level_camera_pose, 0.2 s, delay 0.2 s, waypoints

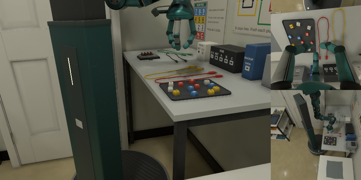R 159 120 761, 0 100 1, 39 -1 92, 27, tips 0 -22 153, 19 11 152, -19 11 152. Base. Camera 269, -2 36 93, 100 4 0
R540530440500600501539499592027t500500500i500500500m500500500 B500500500

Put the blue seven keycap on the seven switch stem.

R546537420501600500575500566027t500499500i500500501m500500501
